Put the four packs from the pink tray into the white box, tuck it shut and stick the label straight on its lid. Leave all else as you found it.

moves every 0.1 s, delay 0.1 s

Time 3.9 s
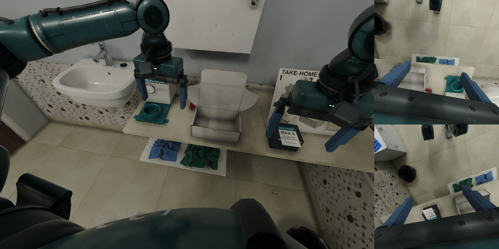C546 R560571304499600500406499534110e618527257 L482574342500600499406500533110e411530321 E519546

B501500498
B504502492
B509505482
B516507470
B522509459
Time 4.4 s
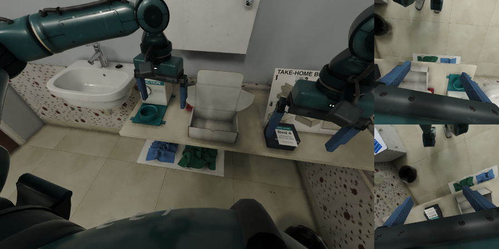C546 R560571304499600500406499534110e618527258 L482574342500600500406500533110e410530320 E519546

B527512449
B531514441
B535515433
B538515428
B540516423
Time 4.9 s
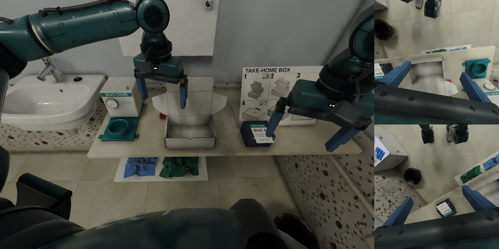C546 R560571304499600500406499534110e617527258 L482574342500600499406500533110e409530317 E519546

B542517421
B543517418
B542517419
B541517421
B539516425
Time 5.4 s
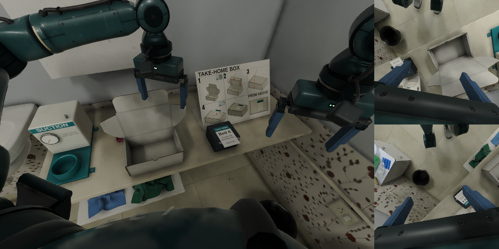C546 R560571304499600500406499534110e617527258 L482574342500600499406500533110e409530316 E519546

B537515429
L500500500 B534514435
B530513444
B525511453
B520509462
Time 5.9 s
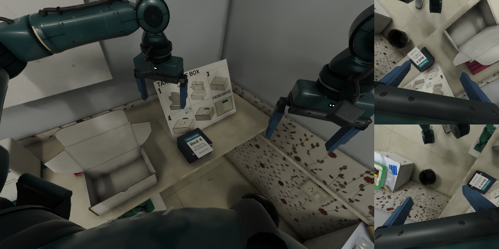C546 R560571304499600500406499534110e617527258 L482574342500600499406500533110e410530318 E519546

B513506473
B507503485
hold
hold
hold
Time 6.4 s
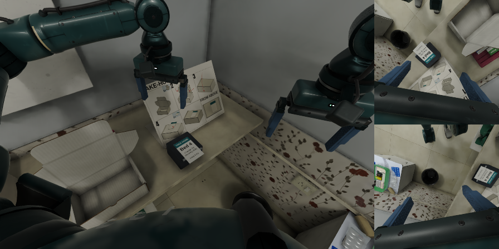C546 R560571304499600500406499534110e618527257 L481574342500600499406500533110e411530321 E519546

hold
hold
L476500493502503500500
L450500485504507501500
L434500479506509501500
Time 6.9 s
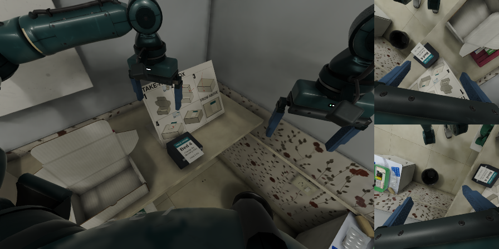C546 R560571304499600500406499534110e617527257 L475574340500600501407499536110e407530319 E519546

L431500477506510501500
L431500476505510502500
L430500476505510502500
L429500477505509502500
L430500477504509502500
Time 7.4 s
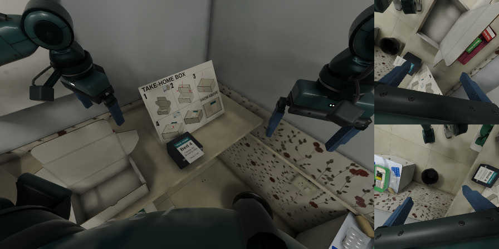C546 R560571304499600500406499534110e618527257 L439574329499599512414493551110e379537291 E519546

L430500477504510503500e480523419
L429500477505511503500
L433501478505511502500
L439500480505510503500e506509433
L462500487503507502500
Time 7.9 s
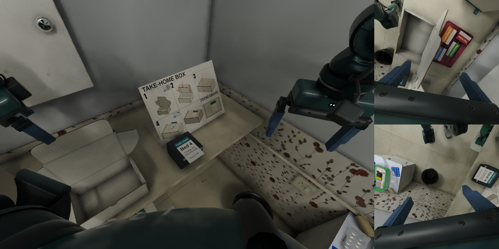C546 R560571304499600500406499534110e618527257 L404575317500598521425486565110e369548249 E519546

L485500495
hold
L500500501
L500500502500497500500
L504500517499485499500
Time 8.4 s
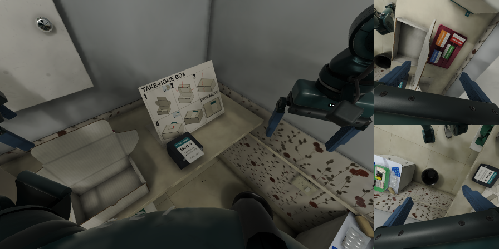C546 R560571304499600500406499534110e618527257 L397575314500597523428484568110e371549238 E519546

L508502533497472498500
L508506542497466495500
L505510543500465492500
L500517542502464492500
L495527540504464493500
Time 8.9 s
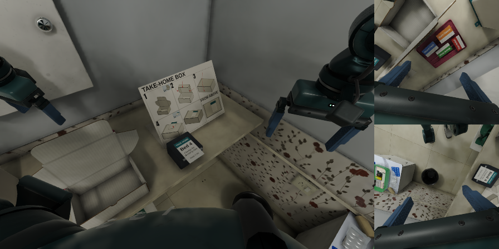C546 R560571304499600500406499534110e618527257 L400578332497598519403492523110e369543256 E519546

Re500500500 L490544536505466495500e502500517
L487559530506470496500e502501513
L485567524506475498500e503499513
L484571518506479499500e504499515
L484572514506483499500e505500519
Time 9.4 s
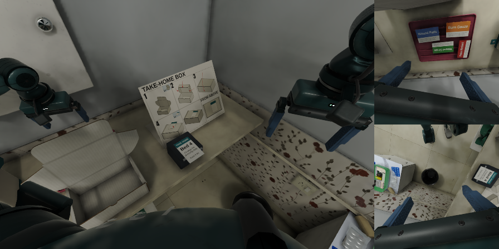C546 R560571304499600500406499534110e618527257 L395605349492597523405500468110e370541267 E519546

L484572510505485500500e506501525
L486564507504488501500
L488556505503491501500
L490549504503493500500
L491544503503494500500
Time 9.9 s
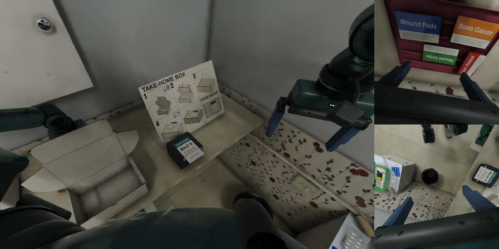C546 R560571304499600500406499534110e618527257 L387639354485595527415502447110e374542281 E519546

L494527501
hold
hold
L500499500
L500501501
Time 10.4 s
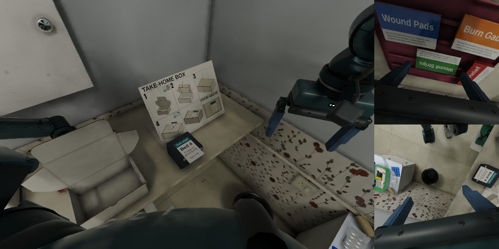C546 R560571304499600500406499534110e618527257 L385648355484594529418503443110e377545288 E519546

L500508501497498500500
L499515501494497500500
L500517501495498501500e511505520
L500515501
L500508501500500500500
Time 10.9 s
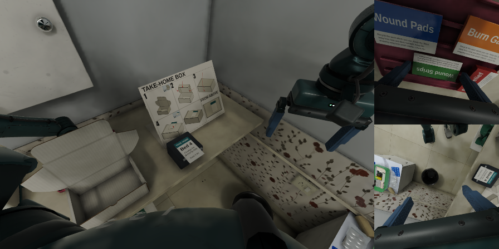C546 R560571304499600500406499534110e618527257 L385654355482596523419499441110e380547293 E519546

hold
hold
L500500500500500500488
hold
hold
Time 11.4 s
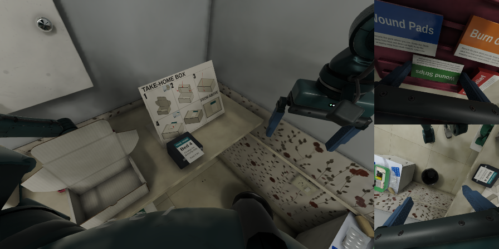C546 R560571304499600500406499534110e618527257 L385655355483596523419499441105e381547295 E519546

hold
L500498500
L500487500
L500477500
L500481500
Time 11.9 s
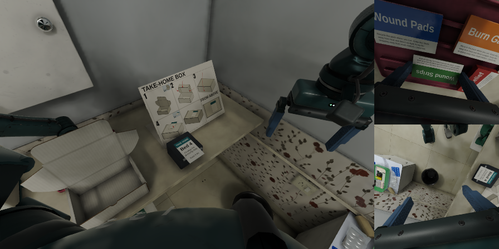C546 R560571304499600500406499534110e618527257 L385652355483596523419499441103e381547293 E519546

hold
hold
hold
hold
hold
L520483513501497502500
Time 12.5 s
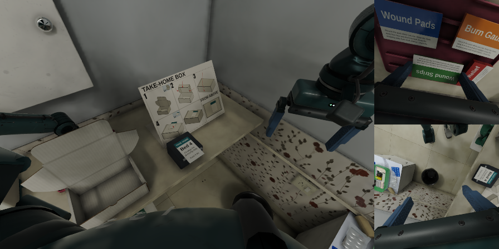C546 R560571304499600500406499534110e618527257 L385649355483596523419499441103e379545291 E519546

L540467526502494503500
L552457532502493503500
L550457529501493503500
L550456524500493503500
L552455518499495503500e522489529
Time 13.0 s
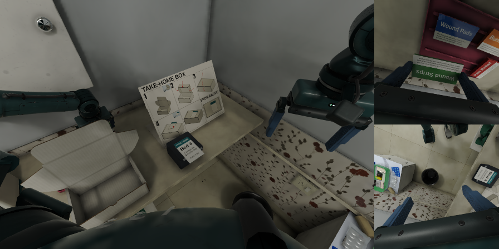C546 R560571304499600500406499534110e618527257 L406631368476594523426497433103e384544298 E519546

L554454511498496502500
L553454503497497501500
L554458492496499500500
L555462482495500499500
L557470471e519486515
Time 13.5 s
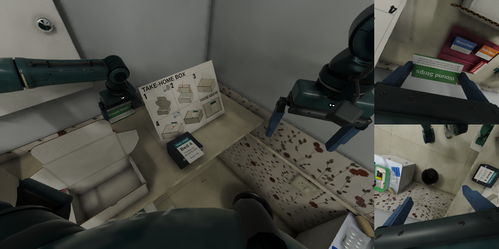C546 R560571304499600500406499534110e618527257 L435607369473595517429492430103e395538311 E519546

L554481462499500498500
L545497451500501498500
L534512443500503497500
L517527439498505496500
L500536439496506495500e482514487
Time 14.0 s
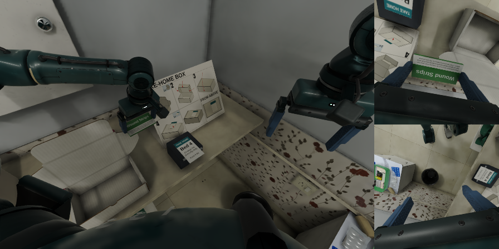C546 R560571304499600500406499534110e618527257 L458603345476596517427493432103e401535316 E519546

L481539444494505493500e469513474
L468539449493505492500
L459539456492504491500
L455541462492503491500
L458543471494501492500
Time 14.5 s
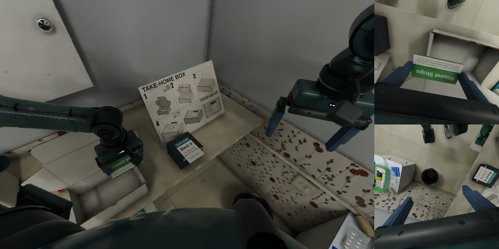C546 R560571304499600500406499534110e618527257 L446622320488599509421496439103e385542300 E519546

L464546478496501494500
L474544484497501496500
L483539490497500497500
L491531494498500498500
L495524497
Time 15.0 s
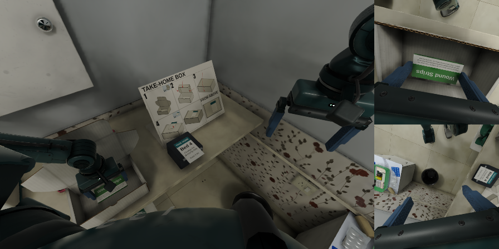C546 R560571304499600500406499534110e618527257 L429647309499600500420499440103e376545286 E519546

L497519498
L498516499
L499515499500500499500
L499514499500500499510
L500509500
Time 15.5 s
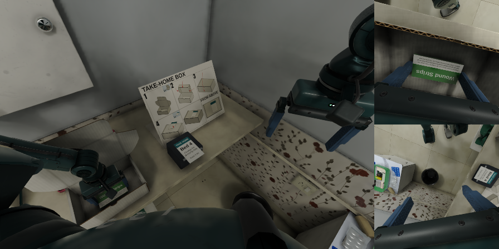C546 R560571304499600500406499534110e618527257 L428656309500600500420500440103e379547290 E519546

L500503500
hold
hold
hold
L503473502500500501500
L507445505500499503500
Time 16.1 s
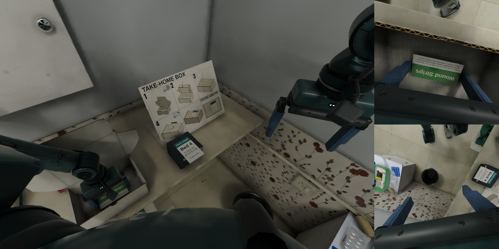C546 R560571304499600500406499534110e618527257 L428657308500600500420500440110e380548291 E519546

L517434510501498506500
L527440516502498509460
L536448527502497511460
L541453535502495512460
L539456543503493511468
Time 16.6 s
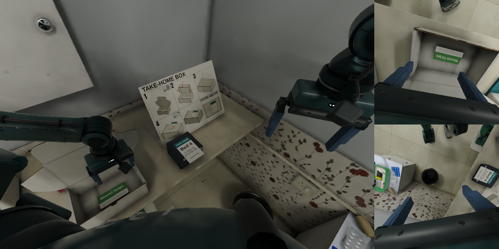C546 R560571304499600500406499534110e618527257 L441626317487599503423491437095e380544293 E519546

L532457549503493508500
L520460555503492506500
L507466560503492504500
L488479563503493503500
L470494560502495503500
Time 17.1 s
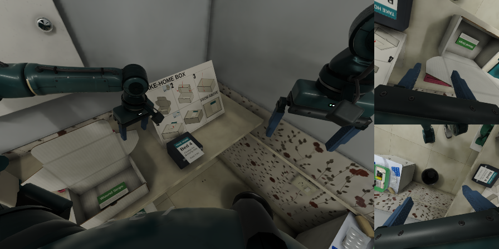C546 R560571304499600500406499534110e618527257 L452606345474597504434486426068e398541313 E519546

L454510552503497503500
L445521541503498503500e489503491
L437530527504500503500e483506485
L435535515505502502500e478506480
L436539500505503501500
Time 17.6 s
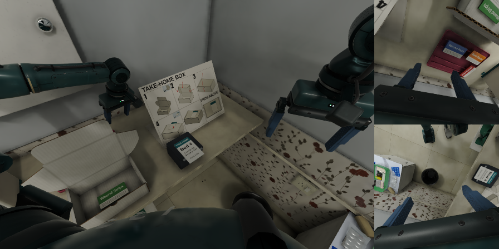C546 R560571304499600500406499534110e618527257 L430612366470595506438486423068e395542311 E519546

L437539491506504501500
L441537481506506500500
L442535475506507499500
L441533471505509499500
L442530470505511499500
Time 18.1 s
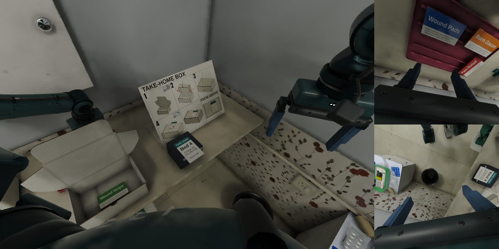C546 R560571304499600500406499534110e618527257 L397631361471594518432493427068e381544294 E519546

L443526470504512498500
L446522472503513498500
L452518476502512499500
L461513481502511499500
L477506489
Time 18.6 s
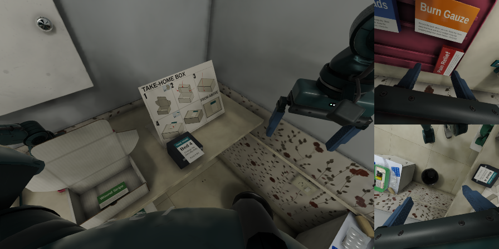C546 R560571304499600500406499534110e618527257 L367645346479593530417499444068e373542277 E519546

L492502496
L500500501
hold
L501501501
L501509501
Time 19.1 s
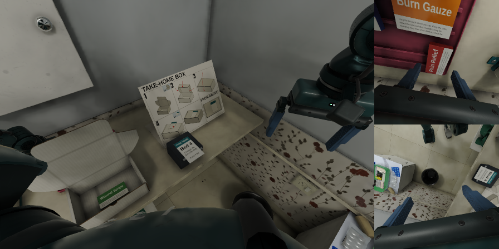C546 R560571304499600500406499534110e618527257 L362646344480593532415500447068e372541275 E519546

L501517501
L501519501
L500516500
L500509500
L500504499
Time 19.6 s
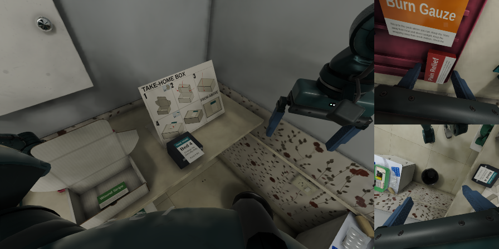C546 R560571304499600500406499534110e618527257 L363654344480593532415500447068e374544281 E519546

hold
L500500500500500500475
hold
hold
hold
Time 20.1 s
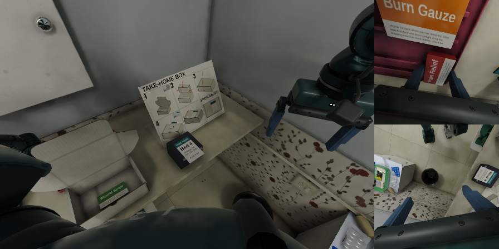C546 R560571304499600500406499534110e618527257 L363654344480593532415500447050e374544281 E519546

hold
hold
L500498500
L500487500
L499477500
L499481500
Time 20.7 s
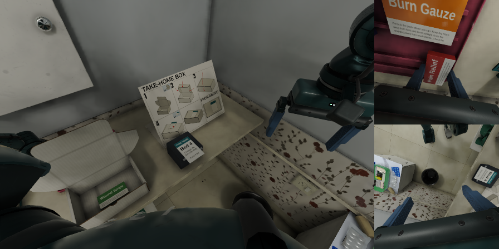C546 R560571304499600500406499534110e618527257 L363651344480593532415500447049e374543280 E519546

L500492500
hold
hold
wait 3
L500501499
hold
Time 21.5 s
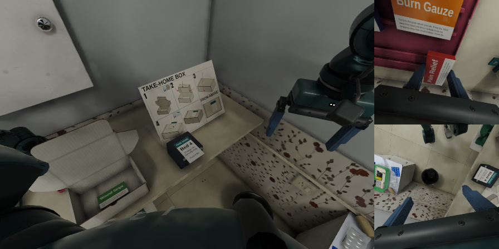C546 R560571304499600500406499534110e618527257 L363647344480593532415500447049e372541276 E519546

hold
hold
L521489519502499500500
L543478537504498500500
L555471544504497501500
L554471541504497501500
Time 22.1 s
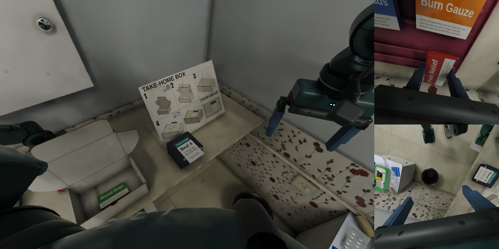C546 R560571304499600500406499534110e618527257 L371643351480592534416502446049e373542279 E519546

L555471538504497501500
L557470534503497501500e514503531
L558470529501497502500e518500534
L560468525500496502500e522500536
L562469517498496503500e526499538
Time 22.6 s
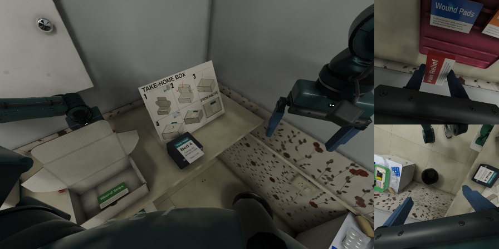C546 R560571304499600500406499534110e618527257 L401628370476590537419503441049e380544293 E519546

L562469510496496503500e530497538
L563470503495496504500e534495538
L565471496494496504500e538493537
L566474487493496503500
L565479479493495503500
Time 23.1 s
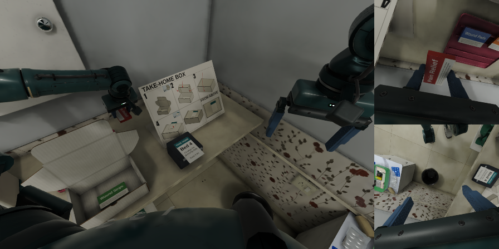C546 R560571304499600500406499534110e618527257 L430613374468590530423495436049e396542312 E519546

L564488470494495501500
L561497464495496500500e538500521
L551514458496497498500e532506515
L539529453497499498500e522514509
L516540450495502500500e508520502
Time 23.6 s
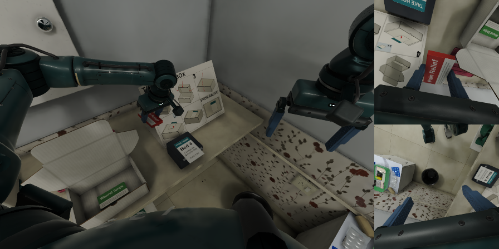C546 R560571304499600500406499534110e618527257 L466608357464592517429485431049e416542325 E519546

L494544450494504502500e497519497
L472537452496504501500
L456527454500504499500
L448519457503504497500
L446518458505504495500
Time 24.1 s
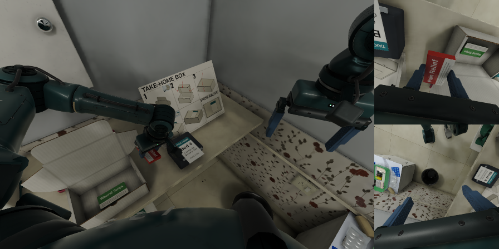C546 R560571304499600500406499534110e618527257 L460627332464592515425481436049e410551320 E519546

L448520461506503494500
L453524465506503494500
L462527472505502495500
L472529479504502496500
L482527487
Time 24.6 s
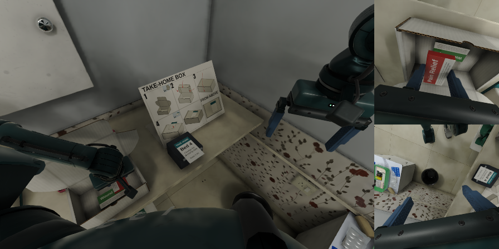C546 R560571304499600500406499534110e618527257 L435639313474593526421495439049e384551298 E519546

L488525492501500499500
L494521496501500499500
L497517498
L498515498
L498514498500500499514
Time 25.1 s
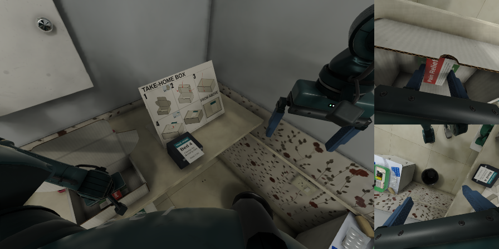C546 R560571304499600500406499534110e618527257 L429651309477593529420499440049e383554295 E519546

L499509499
hold
hold
hold
L500500500
hold
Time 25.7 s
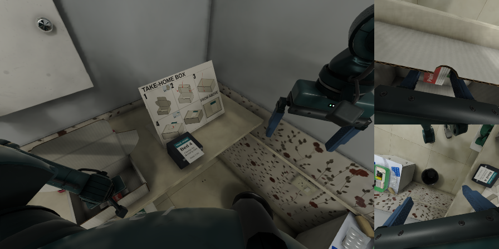C546 R560571304499600500406499534110e618527257 L428655309478593529420500440063e384555296 E519546

hold
L506474505498503502500
L513449512495506503500
L525442522491510505500
L535450530486514508514
L543458536482519509500
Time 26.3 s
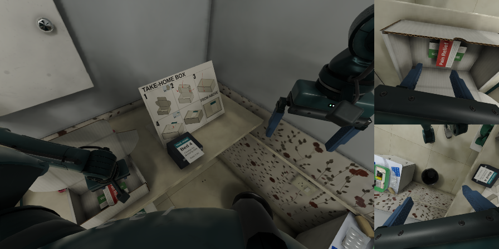C546 R560571304499600500406499534110e618527257 L436637315476594523414490449063e382550295 E519546

L546462539481522509500e545491550
L543457537482524508500
L535451536485526505500
L517450539488528499500
L500455547489530494500
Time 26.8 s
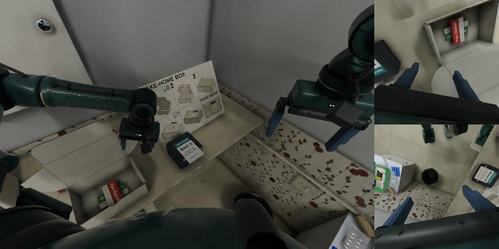C546 R560571304499600500406499534110e618527257 L456613334470595505405470496077e401545316 E519546

L487475556489530492500
L479496562489530493500
L468517556490530495500
L458531543493530496500e495508496
L451543519496526496500e484508487
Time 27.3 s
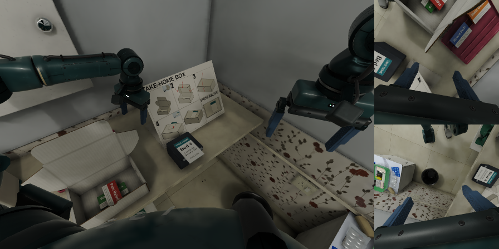C546 R560571304499600500406499534110e618527257 L446608362483599498415487551077e400541315 E519546

L448548500498520495500e476511479
L449552485500516495500
L452551478501513494500
L459546475501510494500
L465539476500507495500
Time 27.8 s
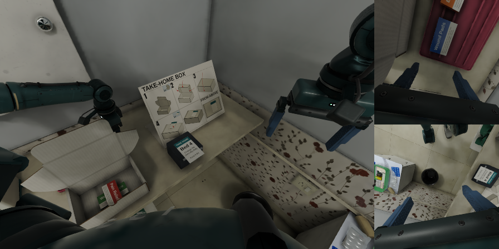C546 R560571304499600500406499534110e618527257 L421633359493600499434496575077e389546304 E519546

L470535477500505495500
L474530480500504496500
L483518488500503497500
L494506496
hold
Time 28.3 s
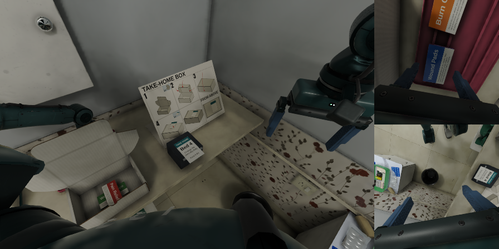C546 R560571304499600500406499534110e618527257 L408647350500600500440500580077e382548296 E519546

hold
L501509500500499501500
L501517501
L501519501500499500500
L500516500
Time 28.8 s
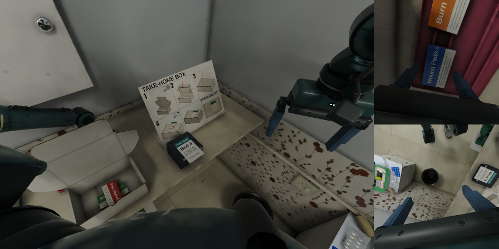C546 R560571304499600500406499534110e618527257 L408651350499600500440500580077e383550297 E519546

L500510500
hold
hold
L500499500500500500475
hold
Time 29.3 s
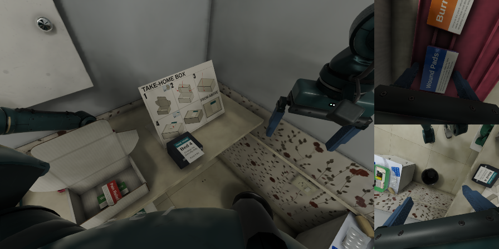C546 R560571304499600500406499534110e618527257 L408655350500600500439500579077e385552299 E519546

L500500500
hold
hold
hold
L500498500
L500487500
